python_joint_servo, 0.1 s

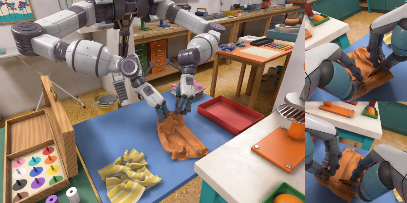R joints 99 59 -97 109 47 -46 79, 733 -221 94, 1 29 -96, 99 -10 -2, 0, tips 24 54 150, 33 71 154, 6 68 153. L joints 90 25 -82 93 51 -54 57, 746 -132 93, -13 -25 -96, -93 38 2, 0, tips 24 -54 150, 34 -69 154, 6 -65 152. Torso joints 486. Base. Camera 1302 -621 585, -73 46 -51, 55 83 -5
right.servo_j([1.731, 1.037, -1.697, 1.901, 0.816, -0.801, 1.380])
right.gripper.move(0.000)
right.move_thumb(0.024, 0.054, 0.150)
right.move_index(0.033, 0.071, 0.154)
right.move_middle(0.006, 0.068, 0.153)
left.servo_j([1.564, 0.434, -1.440, 1.630, 0.891, -0.946, 0.998])
left.gripper.move(0.000)
left.move_thumb(0.024, -0.054, 0.150)
left.move_index(0.034, -0.069, 0.154)
left.move_middle(0.006, -0.065, 0.152)
torso.move(0.486)
base.move(0.000, 0.000, 0.000)

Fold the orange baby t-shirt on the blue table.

right.servo_j([1.755, 1.015, -1.696, 1.842, 0.920, -0.793, 1.297])
right.move_thumb(0.026, 0.080, 0.138)
right.move_index(0.029, 0.049, 0.144)
right.move_middle(0.006, 0.060, 0.149)
left.servo_j([1.586, 0.403, -1.431, 1.559, 0.974, -0.955, 0.931])
left.move_thumb(0.026, -0.079, 0.138)
left.move_index(0.029, -0.048, 0.144)
left.move_middle(0.006, -0.059, 0.149)
